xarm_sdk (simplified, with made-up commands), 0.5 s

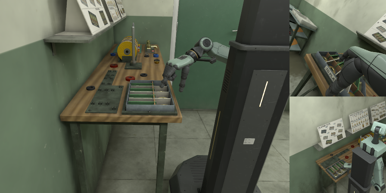R -32 341 62, -21 31 -93, -48 80 37, 75, tips 20 -10 148, 20 116 150, 8 53 90, -14 48 79. Base. Camera -880 478 407, 90 -1 -43, 0 -100 2
arm.set_servo_cartesian([-32.5, 341.4, 61.8, 158.3, -1.0, -148.5])
arm.set_gripper_position(556)
arm.move_thumb(20.1, -10.3, 148.3)
arm.move_index(19.8, 115.7, 150.3)
arm.move_middle(7.7, 52.6, 89.9)
arm.move_ring(-13.6, 48.2, 79.4)
base.move(0.0, 0.0, 0.0)

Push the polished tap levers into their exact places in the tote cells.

arm.set_servo_cartesian([-74.6, 408.7, 81.2, 172.8, -21.4, -165.3])
arm.set_gripper_position(479)
arm.move_thumb(19.9, -3.0, 148.8)
arm.move_index(19.1, 108.8, 150.4)
arm.move_middle(7.7, 52.4, 90.2)
arm.move_ring(-13.6, 48.2, 79.3)
